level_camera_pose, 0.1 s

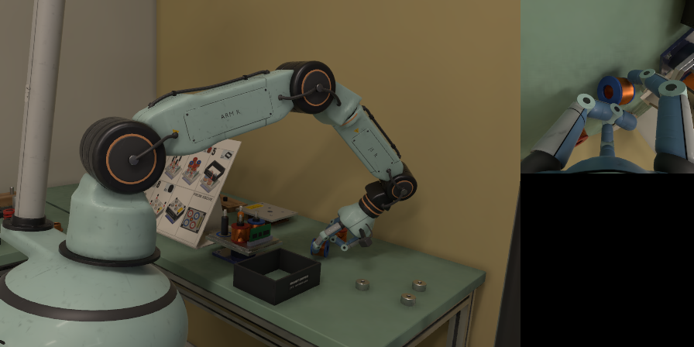R 188 452 1197, -57 79 23, -74 -61 28, 56, tips 0 29 102, 34 20 147, -35 20 147. Base. Camera 472, 1 22 98, 100 -5 0
R547613549443579523426439528056t500500500i500500500m500500500 B500500500

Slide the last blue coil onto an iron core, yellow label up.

R547614549443579523426439528056
